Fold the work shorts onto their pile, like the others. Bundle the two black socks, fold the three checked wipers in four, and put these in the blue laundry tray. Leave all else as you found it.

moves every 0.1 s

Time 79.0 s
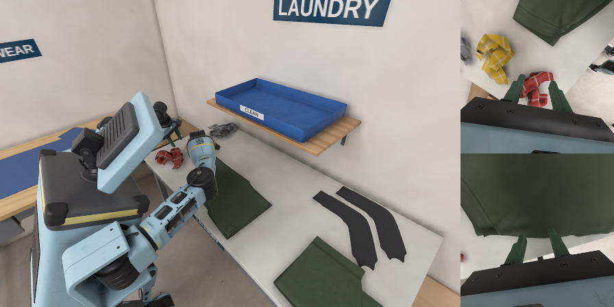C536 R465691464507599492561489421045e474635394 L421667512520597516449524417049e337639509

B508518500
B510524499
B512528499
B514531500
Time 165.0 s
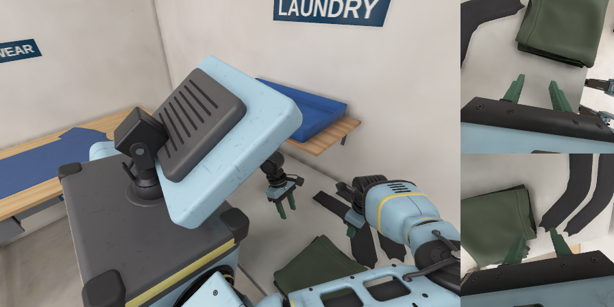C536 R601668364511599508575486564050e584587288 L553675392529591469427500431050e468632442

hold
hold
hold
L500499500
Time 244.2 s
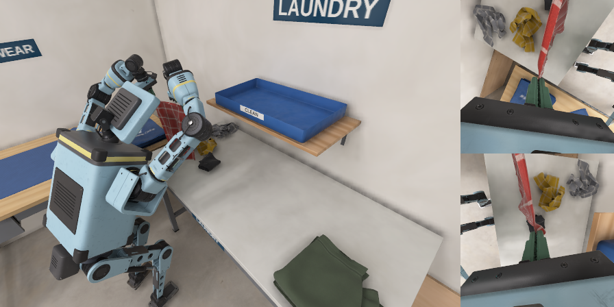C536 R443620514504597523558479579002e468605442 L392620550521597511446521418001e315608551

B495482493
B495479493
B494477492
B494475491
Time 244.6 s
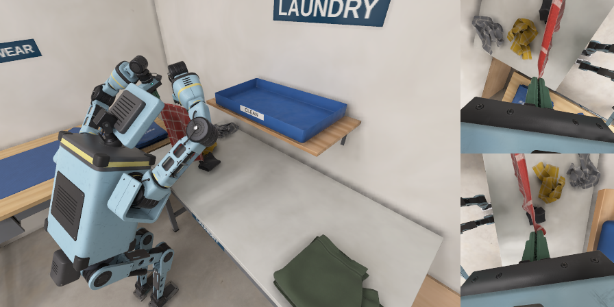C536 R451620504504597523560479578002e474605432 L401620541521597511444521420001e324608544

B493473490
B492471489
B492469489
B492467489
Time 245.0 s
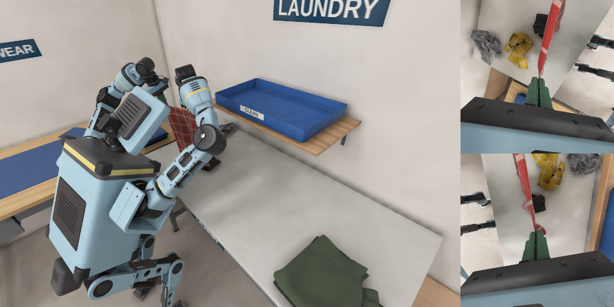C536 R462620490505597523562479576002e482605418 L413620529521597510442521421001e336608535

B492466488
B491465487
B491464487
B490463487
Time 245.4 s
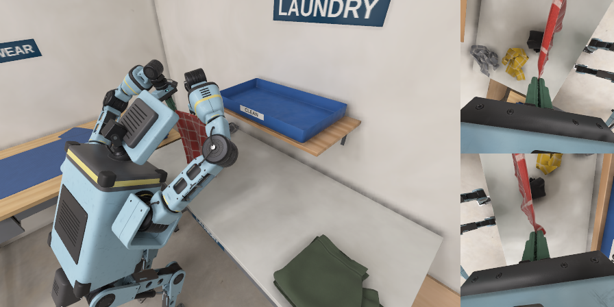C536 R475620473506597522565479573002e492605400 L427620514521597509439521424001e350608523

B490462486
B490461486
R503501498 B490461486
B490461486
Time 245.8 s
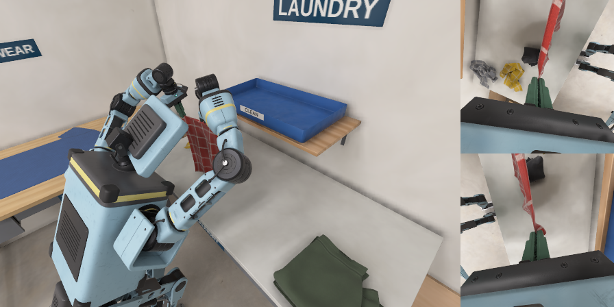C536 R489620454507597522568479570002e502605380 L443620497522597508435521426001e366608509

L497501503 B490461486
B490460486
B490461486
B490462486
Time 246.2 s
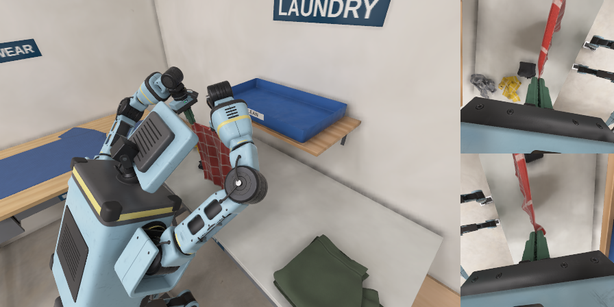C536 R501620434508597522571479567002e511605360 L457620479522597507432521429001e380608495

B490463486
B491463487
B491464487
B491465487
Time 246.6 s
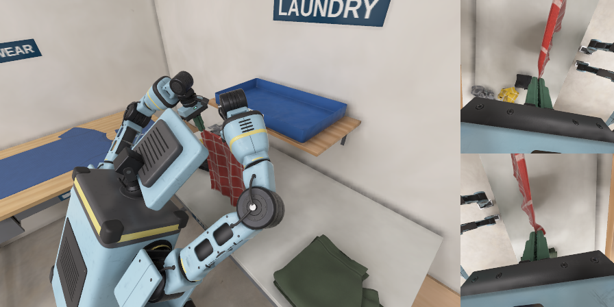C536 R512620415509597521574479564002e519605340 L469620461522597506429521432001e394608481

B491466488
B492468489
B493470489
B493472490
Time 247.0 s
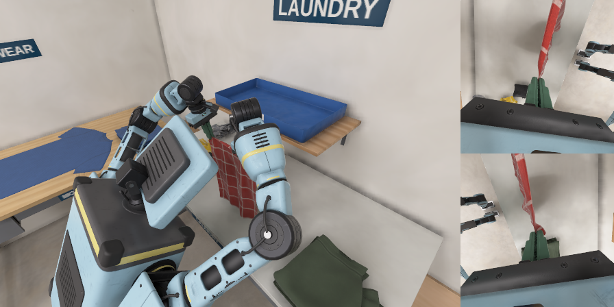C536 R521620398510597521576479562002e525605323 L480620446523597506427521435001e405608468

B493474491
B494475491
B494477491
B495480493
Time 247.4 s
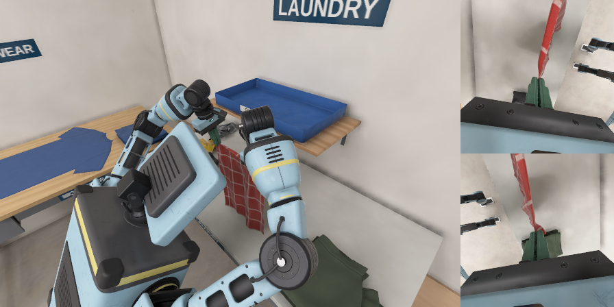C536 R527620385510597521578479560002e530605309 L487620434523597505425521437001e414608457

B496482494
B496485495
B497488495
B498490496
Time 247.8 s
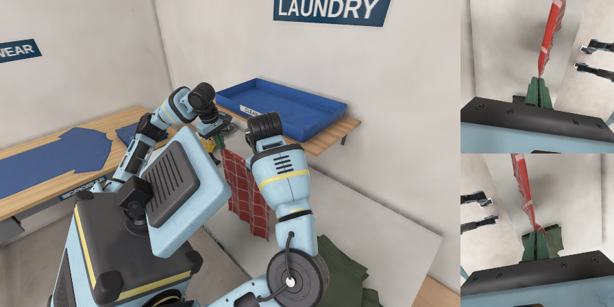C536 R530620377510597521578479558002e532605301 L491620427523597505424521438001e419608451

B498492497
B498495498
hold
hold
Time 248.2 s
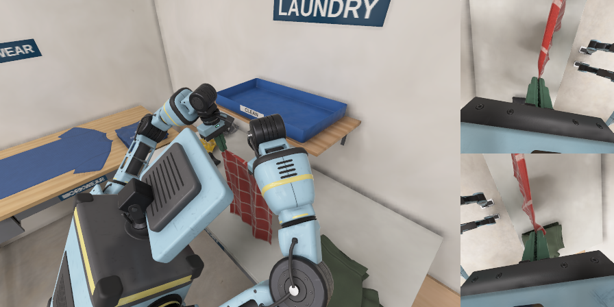C536 R531620375511597521579479558002e533605298 L493620425523597505424521438001e420608448

hold
hold
hold
hold
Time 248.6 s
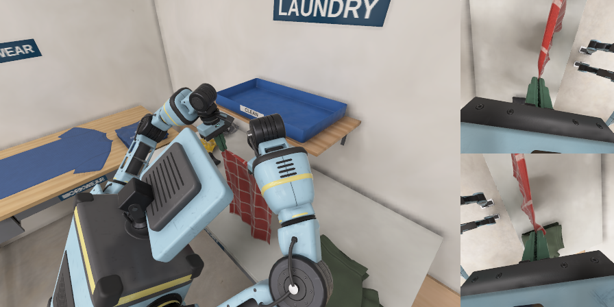C536 R531620375511597521579479558002e533605298 L493620425523597504424521438001e420608449

hold
R500500500500500500500 L500500500500500500500
L500500500
hold
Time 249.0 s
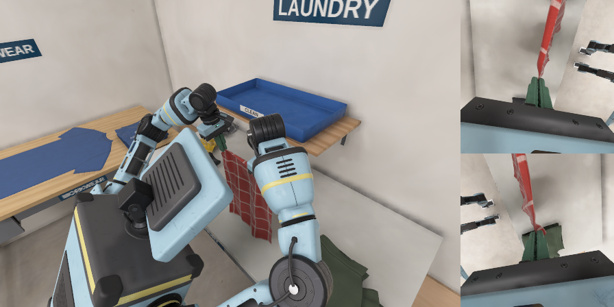C536 R531620375510597521578479558002e533605298 L493620425523597504424521438001e421608448

hold
hold
hold
hold
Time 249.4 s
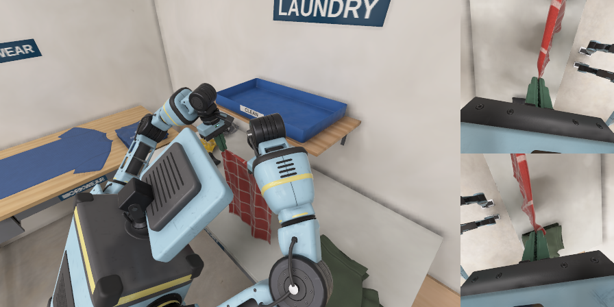C536 R531620375510597521578479558002e533605298 L493620425523597504424521438001e421608448

hold
hold
hold
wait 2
R500512504499500500500 L499509502501499501500
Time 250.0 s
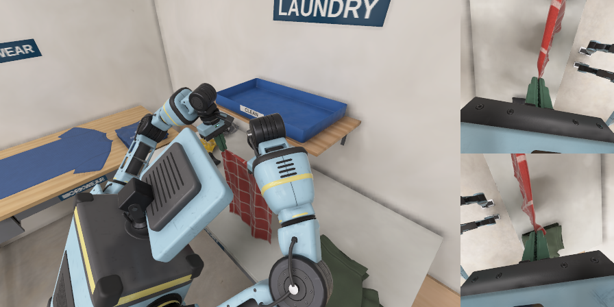C536 R531620375510597521578479558002e533605298 L493620425523597504424521438001e421608448

R501522508500499500500 L500517504
R508524512500500499500 L506520509501499499500
R515521515501500498500 L514519513502499498500
R520520517502501497500 L519519516502499498500
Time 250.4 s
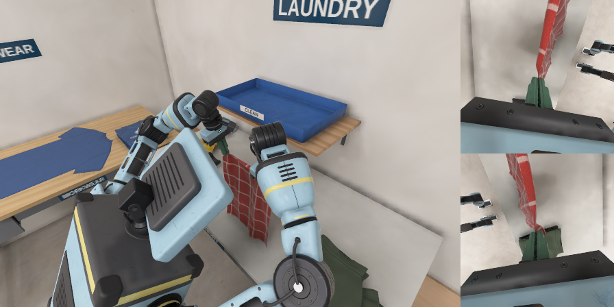C536 R534628380511597522577478560002e536610300 L495627428524597506426523437001e421612451

R522520518503501497500 L522520518503500497500
R521520518503501496500 L522520519503500496500e504509504
R521520518503501496500 L521520518503500496500e503508503
R520520518503501496500 L519521517504499496500
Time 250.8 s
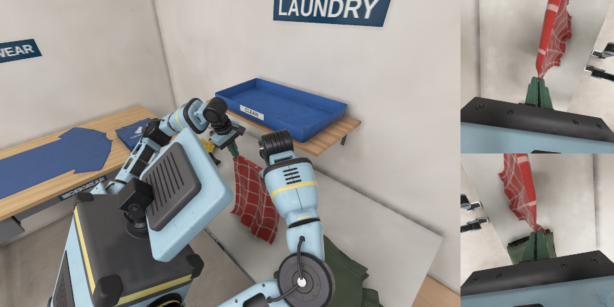C536 R543637387516595526576471558002e538614303 L505635435529595510427529438001e423616452

R520522517503501496500 L519522517504499496500
R519522516504501496500 L519523517503500497500
R519523516504501496500e504509503 L519523516503500497500
R519523515503501496500 L518523515504500496500
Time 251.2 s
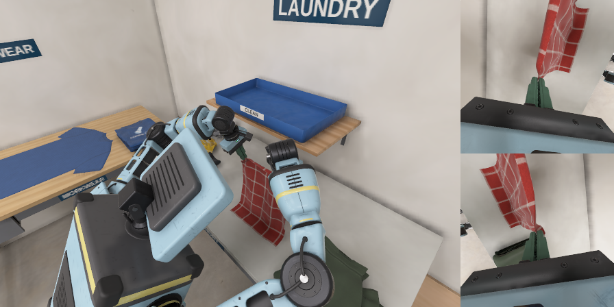C536 R552646394522593530575464556002e540619305 L513644442534593514429535438001e426621454

R518523515503501497500 L518523515504500496500
R518524515503501497500 L518523516503499496500
R518523515504501496500 L518523515503499496500
R517523515504501496500 L517523515503500496500e505510502
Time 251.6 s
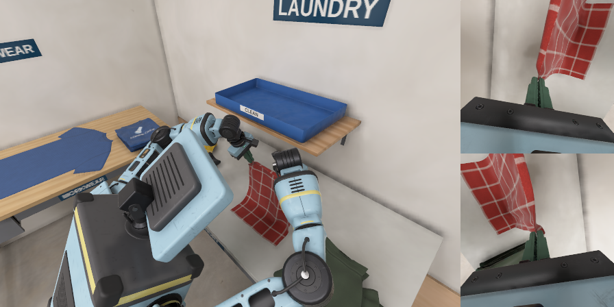C536 R560656400527590534573458553002e541624307 L521654448539590519432542439001e428627455

R517523515503501496500 L517523515503500496500
R518523516503501496500 L518523514504500496500
R518523516504501496500 L518524514504499496500
R518523515504501496500 L517524514503499496500
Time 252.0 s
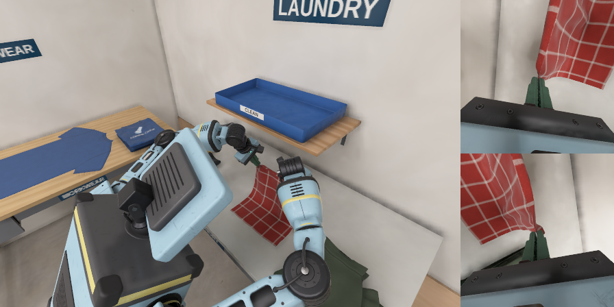C536 R567666407532587538571452551002e542630311 L529664455544587524435548441001e431632455

R517523514503500496500 L517523515503500496500
R517523515503500496500 L517523515503500496500
R516521514503501496500 L516521513503499496500
R510513508 L510513508
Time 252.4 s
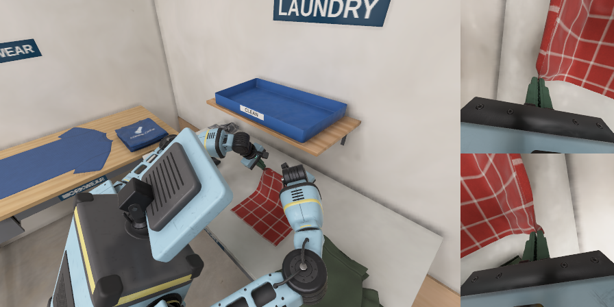C536 R575675413537583541569446548002e543636315 L536674461548583527438554443001e434638455

R503504502501500499500 L503504503501500499500
hold
hold
R490502490501501500500 L488502489501500499500e488495506
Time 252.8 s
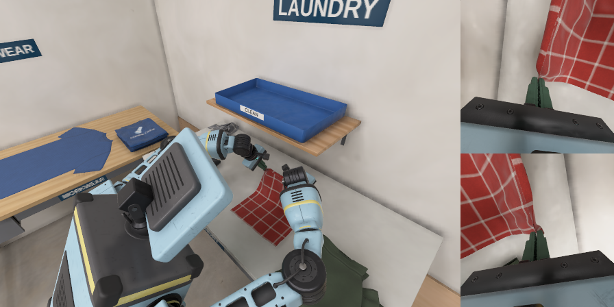C536 R575677413538583542568445548002e543636315 L537675461549583528439555443001e435639455

R480504480 L476504479
R476505476501500499500 L471505475501500499500
R476508477501500499500 L472507475
R478512478e505498478 L474511477
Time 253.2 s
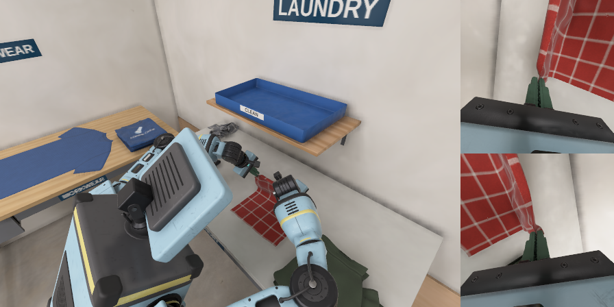C536 R565679405539581543568443546002e546636304 L526677451551581529440557444001e426638460

R478514478 L475514477
R478517479 L474517477e487503506
R479520479 L475519478e489504505
R481522481 L477521480e491504504
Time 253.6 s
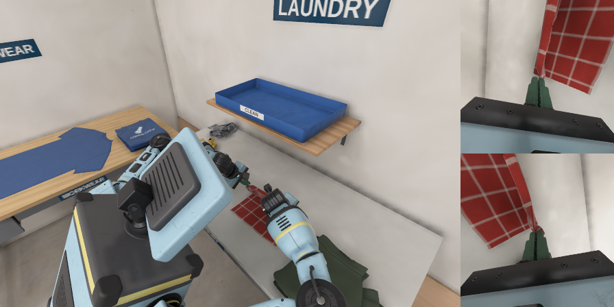C536 R555686396539581544568442546002e547637296 L515684442551581529440557444001e420640463

R482524482 L479522482e492506504
R484524484499501500500 L480523483e494510504
R485525485 L482524484e497511503
R487524486 L484524486
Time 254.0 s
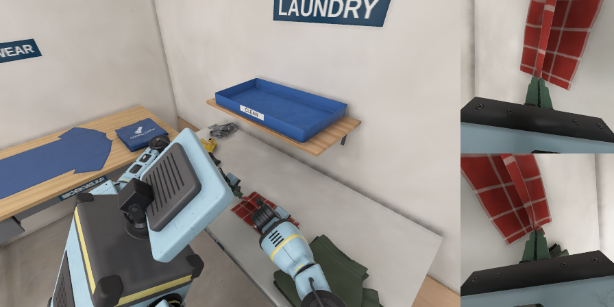C536 R548696389539581543568443546002e549641293 L506694434551581529440557444001e417644464

R488525487 L486524488
R490523490 L488522490
R492522491 L489522492
R494520493 L492520494
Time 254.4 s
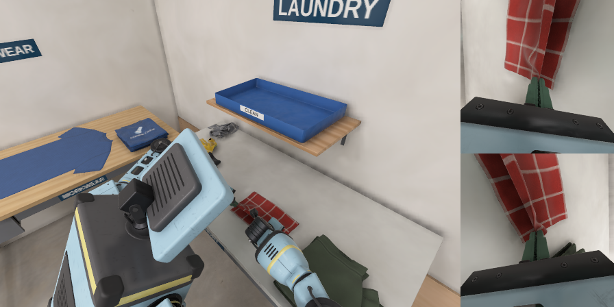C536 R542706385539581543568443546002e550647291 L501704429550581529440557444001e417649465

R495518494e501506499 L494517496
R498511496 L496510498
R500504499
hold
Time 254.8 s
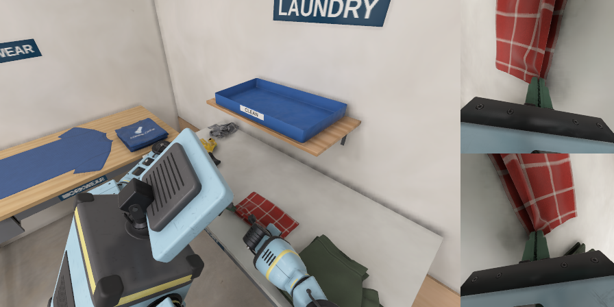C536 R541710383539581543568443546002e550649291 L499709428551581529440557444001e417652465

L500500501
hold
R502500500500500499506 L500500501501500500510
L500500501501500500507
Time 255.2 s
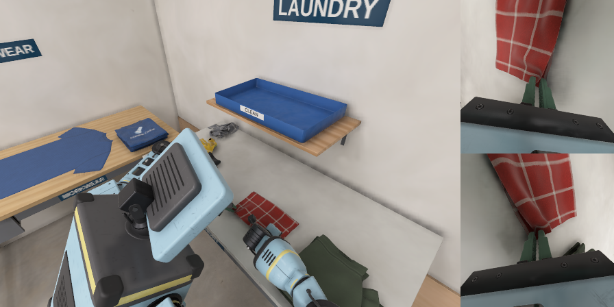C536 R541711383540581543568442546007e550649291 L499709428550581530440558444011e417652465

R500500500499500500509 L500499500500500500506
R499500499
R498500499 L499500499500500500505
R495500495 L494500496
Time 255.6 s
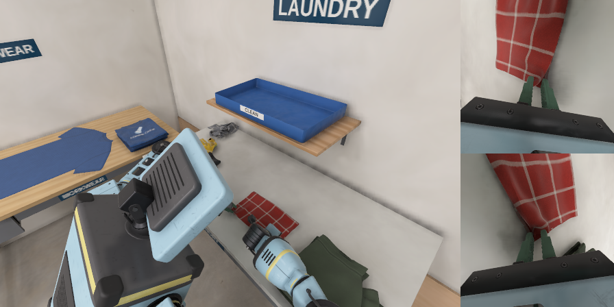C536 R540711382540581543568443546016e550648291 L498709428550581530440558444016e417652465

R490500490 L489500492
R487499487 L486500490
R487498486500500501508 L484499489499499500507
R490492490499503505500 L485493491495496503500
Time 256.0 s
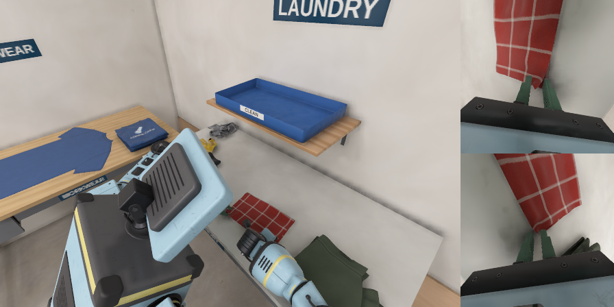C536 R535710377538582542569444546022e550649288 L492708423550582529440556443023e416652466

R492484494497507510514 L488487494491493505507e494488502
R494472497495508512500 L491477498489492506500
R494463499496508512500 L493470499488492506500
R496473500497505508500e498483500 L496478499492494504500
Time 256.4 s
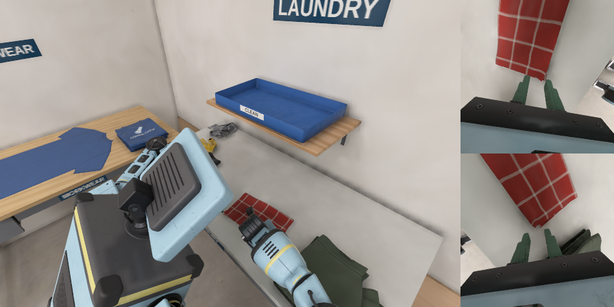C536 R532697376529589534582459539030e549642288 L488698422540589520444541428030e413646466

R498490500 L498491499497498502500
L500499500
hold
hold
hold
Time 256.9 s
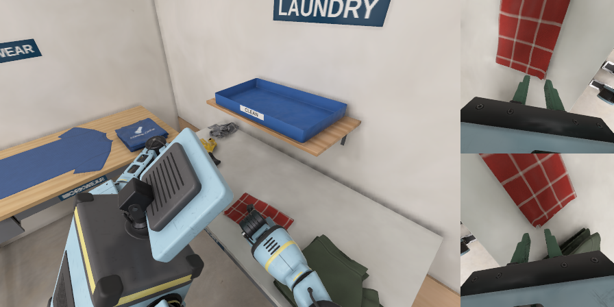C536 R532696376528590533583460540030e549640288 L488697422539590520444540427030e412645466

hold
L500501500
hold
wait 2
R496499503500505503500 L503497511501506503500
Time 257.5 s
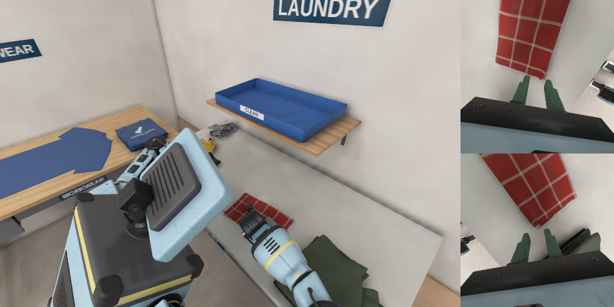C536 R532696376528590533583460540030e549640288 L488697422539590520444540427030e412645466

R492498507499510505500 L507494522501512506500
R490498509498511505500 L508494525500514506500
R490498509498511505500 L507495524500514506500
R490499509499511504500 L507495522501514507500
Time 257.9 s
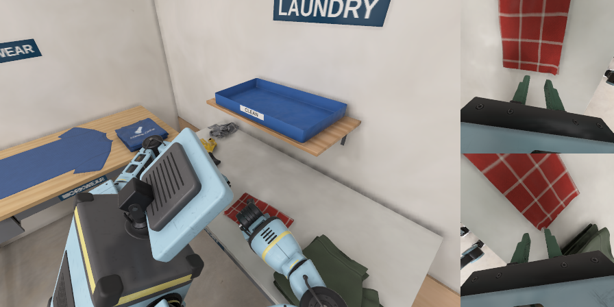C536 R528695379526593527591467526030e548639296 L491695432533593514427534440030e408644467

R488499510499510504500 L508496521502515507500
R488499510498510505500 L508497520501515507500
R488500511498511505500 L508497520501514506500
R487500511499511505500 L508497518501514506500e507495497
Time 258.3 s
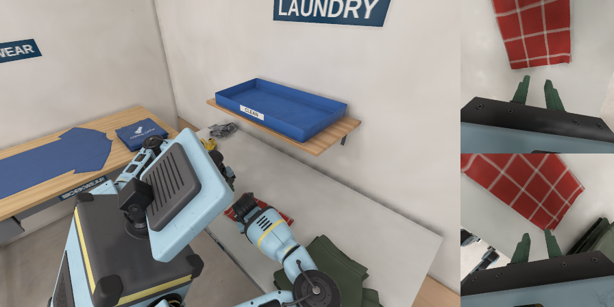C536 R523695384523595521596474512030e546639305 L494694441525596509413527459030e410644467

R487500512499511505500 L508498516501514507500e509495497
R487500512498511505500 L508498515502514507500e513496496
R487500513498510505500 L508500514502514507500e514499496
R486499514499510505500 L509499513501514506500e513499496
